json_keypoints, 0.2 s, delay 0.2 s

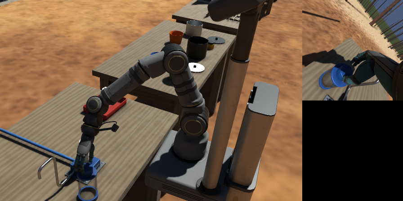R 363 287 170, -1 0 -100, 3 100 0, 44, tips 13 13 105, 18 70 105, 4 70 105. Base. Camera -116 993 1003, 28 -79 -55, -92 -38 7
{"arm": {"points": [364.1, 287.3, 289.9, 362.3, 255.1, 169.9, 364.3, 319.5, 169.9], "thumb": [13.1, 12.8, 104.6], "index": [17.7, 69.5, 105.4], "middle": [3.6, 70.2, 105.0]}, "base": [0.0, 0.0, 0.000]}

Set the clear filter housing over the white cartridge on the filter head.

{"arm": {"points": [364.1, 287.5, 267.6, 362.7, 258.4, 147.6, 364.5, 316.6, 147.6], "thumb": [13.1, 11.3, 104.5], "index": [17.7, 63.3, 105.5], "middle": [3.6, 61.4, 105.0]}, "base": [-0.1, 0.0, 0.000]}
